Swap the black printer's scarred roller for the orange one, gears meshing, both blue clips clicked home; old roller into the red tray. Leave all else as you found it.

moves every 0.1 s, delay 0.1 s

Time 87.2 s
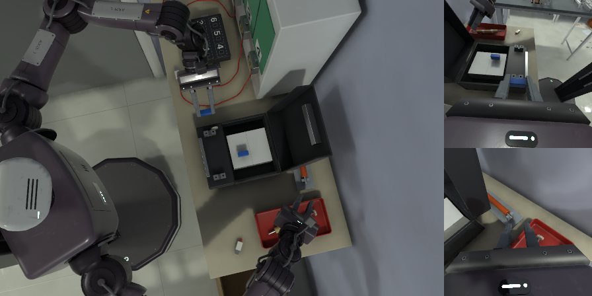C580 R567793261538564567586501450025e490737158 L493774319518557420403500478031e403738377

R502502513500483500500
R502501512501483500500
R501501513501482500500
R501501513502482499500
R502501513503483499500
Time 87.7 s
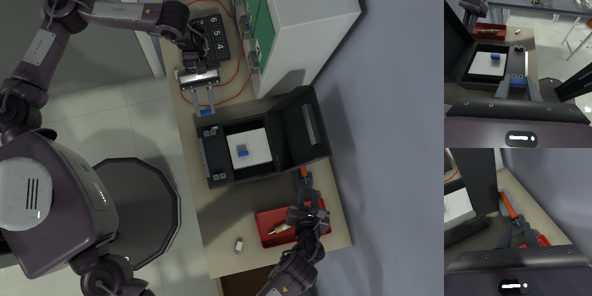C580 R569794268514563576598502481025e499736168 L493774319518557420403500478031e403738377

R502501512503483500500
R501500512503484499500
R500499510503487499500
R500499507503490500500
hold
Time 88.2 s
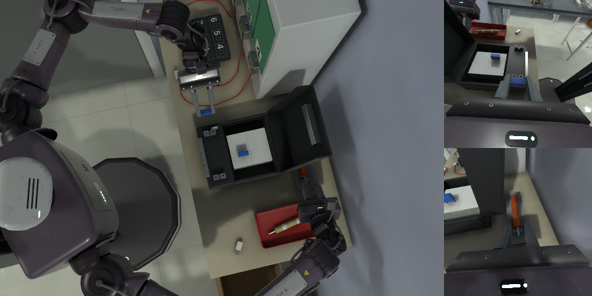C580 R570795274490559581599501511025e507736182 L494774319518557420403500478031e403738377

R498499501500499499500
hold
hold
R499499500
hold
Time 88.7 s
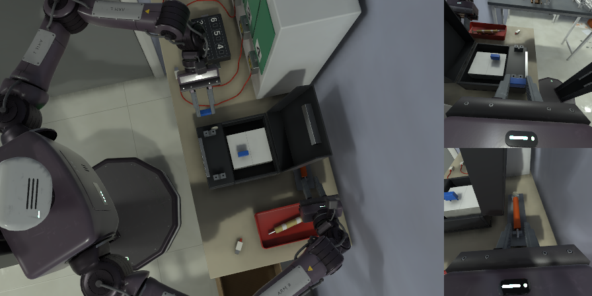C580 R571795275487557581599500516025e508736185 L493774319518557420403500478031e403738377

hold
hold
R495505508
R493512516500499500500
R493512518
R495510514
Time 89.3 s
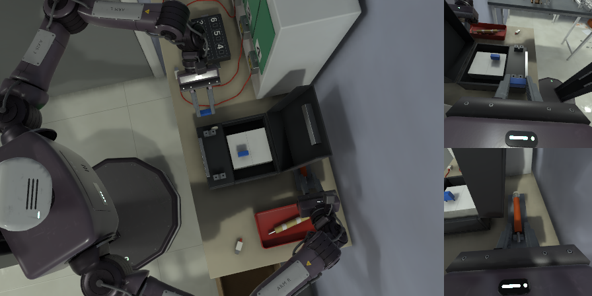C580 R569799279486557581599500517025e508737186 L493774319518557420403500478031e403738377

R496508511
R496506510
R497505509
R497506508
R497503506
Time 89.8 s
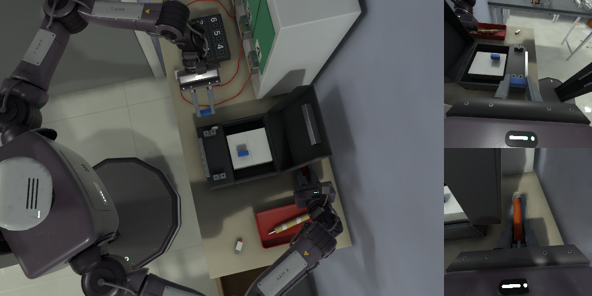C580 R568803285486558581599500517025e510740190 L493774319518557420403500478031e403738377

R498500502
hold
R498499499500500500475
hold
hold
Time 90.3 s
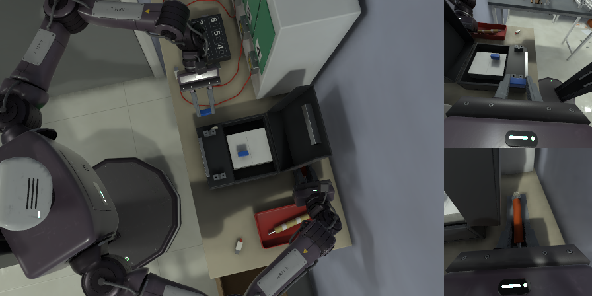C580 R568804286486557581599500517025e510740191 L493774319518557420403500478031e403738377

hold
hold
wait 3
R499495499
R499491498
R499488498
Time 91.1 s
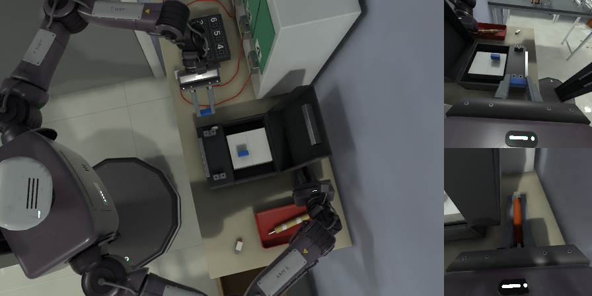C580 R568803286486558581599500517017e510740191 L493774319518557420403500478031e403738377

R499488498
R499492499
hold
hold
R502492488
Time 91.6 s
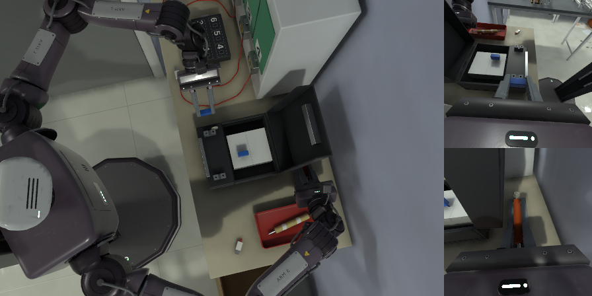C580 R568799285486558581599500517017e510738190 L493774319518557420403500478031e403738377

R505486476
R507482468
R508482464500499500500
R509482459500498500500
R508482456500497500500
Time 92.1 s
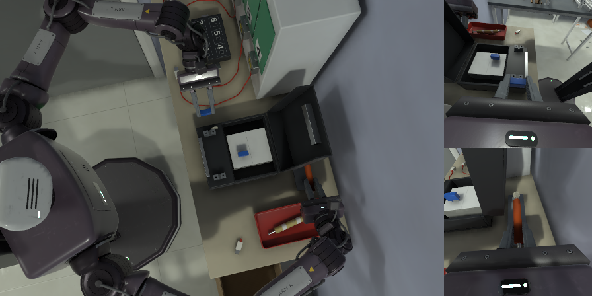C580 R572793272486557581599500517017e508734184 L493774319518557420403500478031e403738377

R505480454500497500500
R498479455499497500500
R480481463
R463484473
R453487483
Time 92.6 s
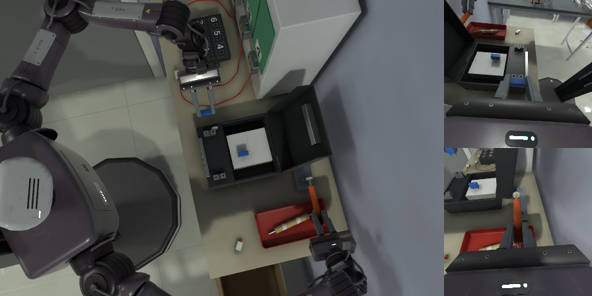C580 R571783248483558580598500521017e503727177 L494774319518557420403500478031e403738377

R449488491
R448491504
R450494515
R454496525
R458498532
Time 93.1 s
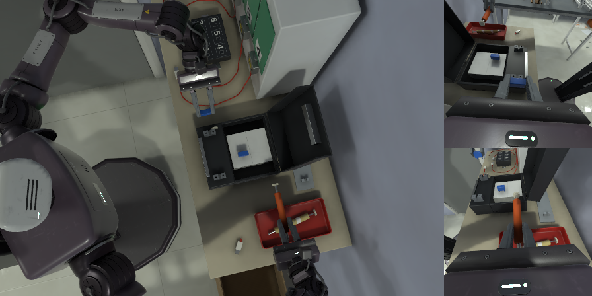C580 R545778246483558580598500521017e487733156 L493774319518557420403500478031e403738377

R460499535
R460499535
R460498534
R460499534
R460499535
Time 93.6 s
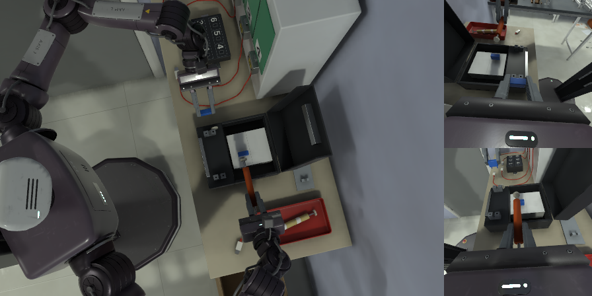C580 R524778265482558579598500522017e483736152 L493774319518557420403500478031e403738377

R461500534
R465504532
R471508529e515490514
R478511524e516489514
R485511518
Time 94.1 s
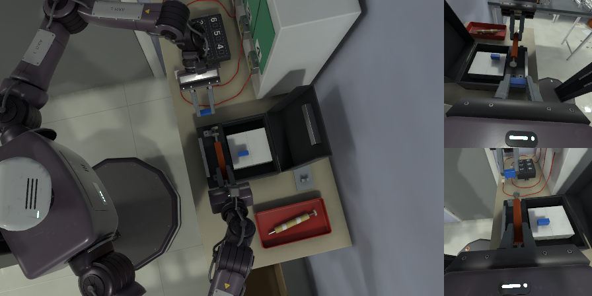C580 R505780283482558579598501522017e488733157 L493774319518557420403500478031e404738377

R492508509
R497502503
L498499499
hold
hold
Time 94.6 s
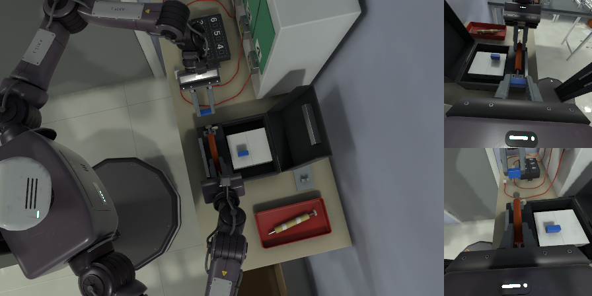C580 R501784288482558579598500522017e492732160 L493774319518557420403500478031e403738377

hold
hold
R499501500
R499504500
R499506500
R499506500501500499500
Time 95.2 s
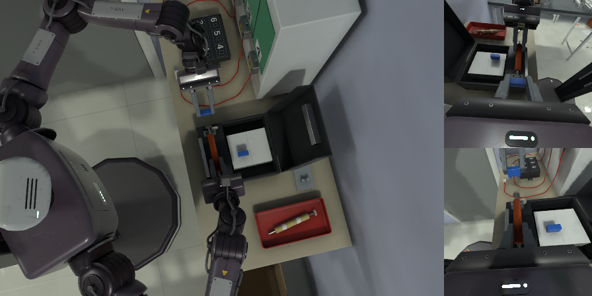C580 R501785288482558579598500522017e492732160 L493774319518557420403500478031e403738377

R499507500
R499507500
R499506500
R499505500500500500515
R499503500
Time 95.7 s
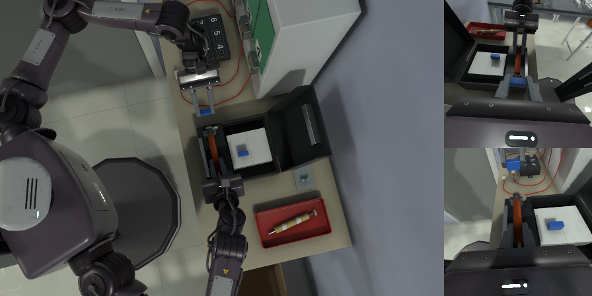C580 R501789288483558580598499522017e492732161 L493774319518557420403500478031e403738377

R499501499
hold
hold
hold
hold
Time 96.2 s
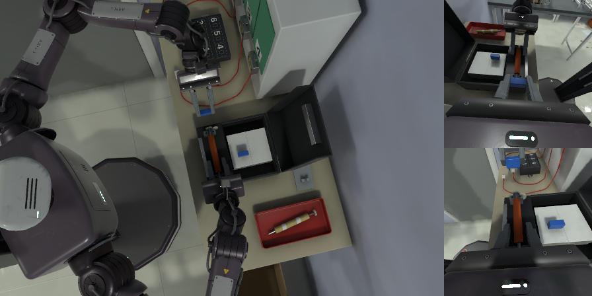C580 R501790288482558580598500522032e492733161 L493774319518557420403500478031e403738377

hold
R499487500
R501477501500500500514 L499500498
R513479504 L500504490
R526488507 L503509481
R534497508e514489517 L505512477
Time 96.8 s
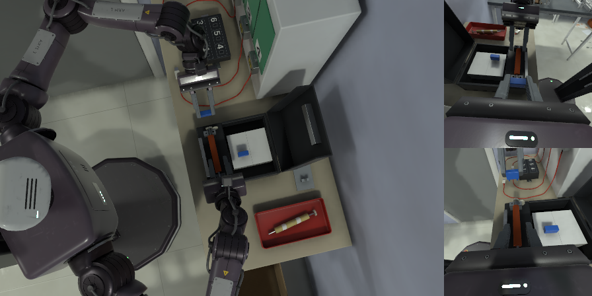C580 R503783288483558580598500521034e492731161 L493774317518557420402500478031e404739377

R537503508 L505513477
R530503507501501500500 L502513484
R519502505 L500512491500500499500
R509500503 L498507496
L498502499
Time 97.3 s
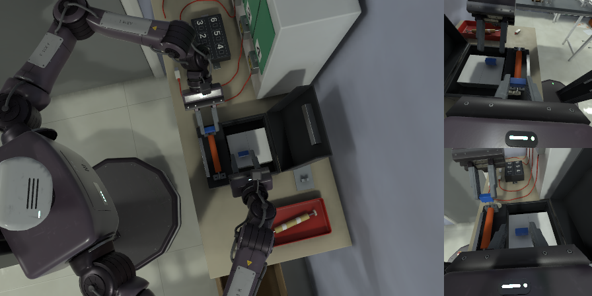C580 R520784292483557580598500521046e498728168 L496782308518557420402500478031e407744375

R499499500
hold
hold
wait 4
L499498501
hold
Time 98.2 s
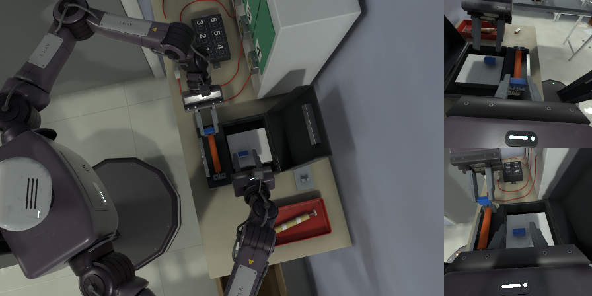C580 R521784293483557581598500521046e499728169 L496782307518557420402501478031e407744375

hold
hold
R498507503 L498501500
R498514506 L498503500
R497515506 L499505500
R497511505 L499506500
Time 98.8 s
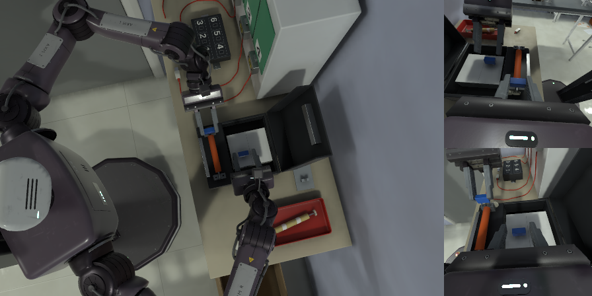C580 R521787294483557580598500521046e500728170 L496783308518557420402501478031e407744375

R498510503 L498507500
R498508502 L498507500
R498505501
R499501500
hold
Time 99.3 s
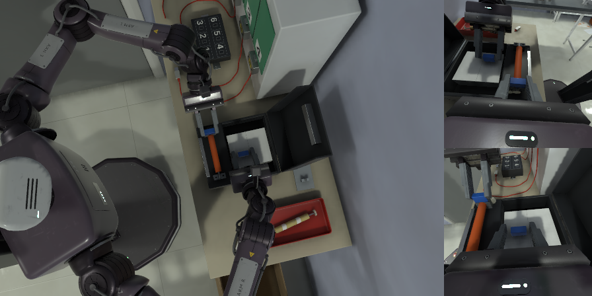C580 R520792296483557580598500521046e501730172 L496786308519557420402501478031e407745375

R499499500499500500460
R499499500500500500460
R499499500500500500460
R499499500500500500461
hold
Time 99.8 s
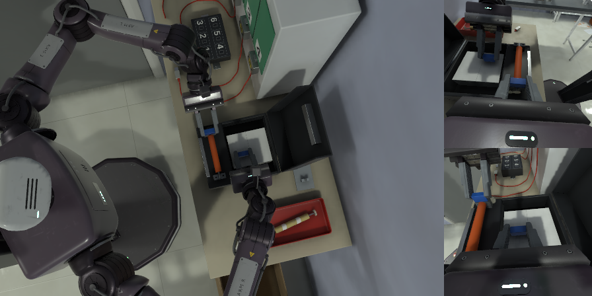C580 R521792295483557580598500521031e501730172 L496786308519557420402501478031e407746375

hold
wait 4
R496486499 L498506500
R491472497 L498511500
R483471488 L498516500
R476480478 L498519500
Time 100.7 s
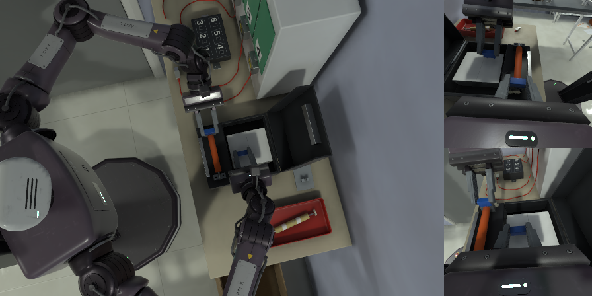C580 R519786295483557580598500521031e500729170 L496786308519556419402501478031e407746375

R471488470500499500500 L498520500
R470496467
R476503475 L498515500
R485507485 L498510500
R493506494 L498505500
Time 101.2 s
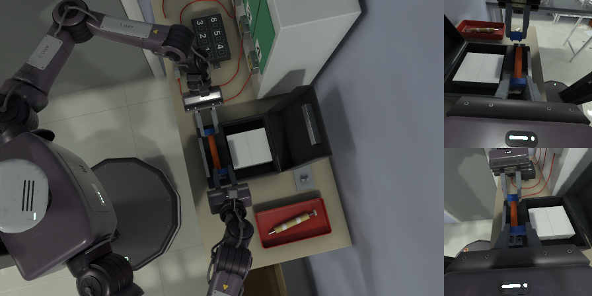C580 R504781280483557581598499521031e486735155 L496786308519555419402502478031e407746375

L498501500
hold
L497500500
hold
hold
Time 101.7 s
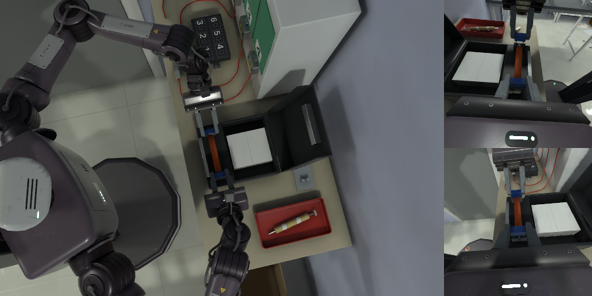C580 R503782279482557580598500522031e484736153 L496786308519556419402501478031e407746375

hold
R499501499
R499503499
R499505500
R498506500
R498507500
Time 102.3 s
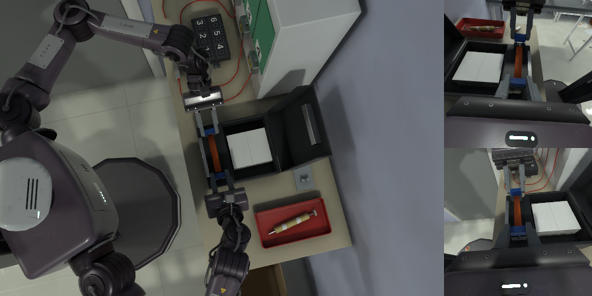C580 R503784278482557580598500522031e484736153 L496786308519556420402501478031e407746375

R498507500
hold
hold
R498507500
R499511500
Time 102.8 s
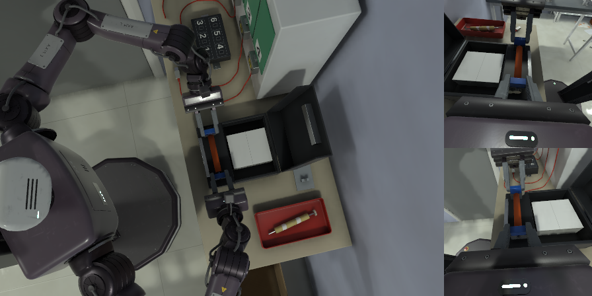C580 R503786278482557581598500522031e484736153 L496786308519556420403501478031e407746375

R499515499 L498498500
R499519499 L498496500
R499519499
R499519499
hold
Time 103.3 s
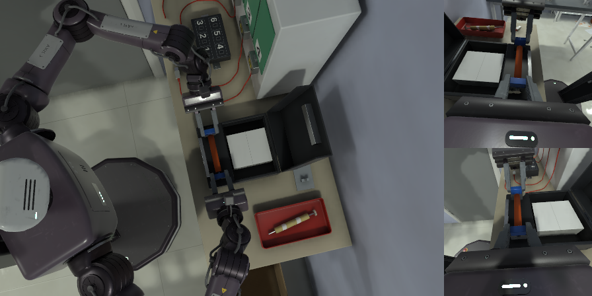C580 R503786278482554582597499522031e484737153 L496786308519557420403501477031e407746375

hold
hold
R499513499 L498501500
R499507499 L498505500
R499502500 L497506500
R499497500
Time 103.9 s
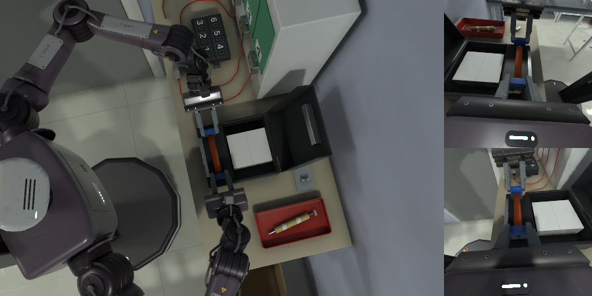C580 R503786278482555581598499522031e484737153 L496786308519556420403501478031e407746375

R499496500
hold
hold
R499497500 L497503500
R499498500499500500521 L497500500501500501521
L498499500
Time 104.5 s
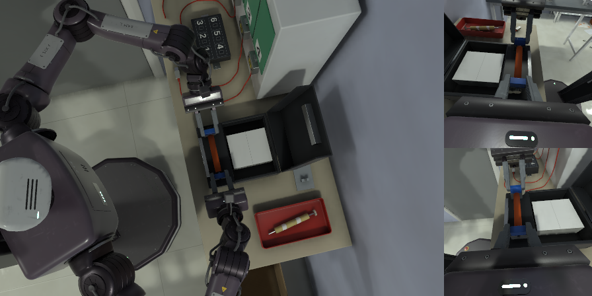C580 R503786278482557580598500522031e484736153 L496786308519557420403501478031e407746375

R499499499
hold
hold
hold
R499499499 L498498502
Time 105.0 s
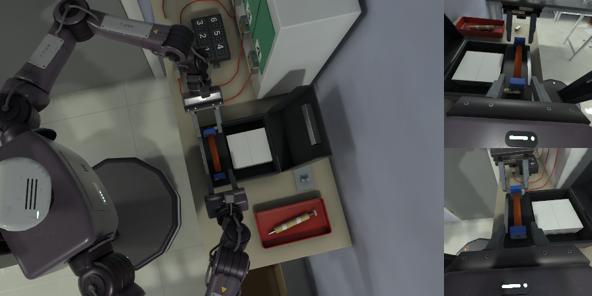C580 R503786278482557580598500522052e484736153 L496786307519557420403500478052e407746375

R500490492 L497489508
R502479484 L495478516
R503469478 L493469522
R504464475 L492464524
R505461474e488510494 L493461526
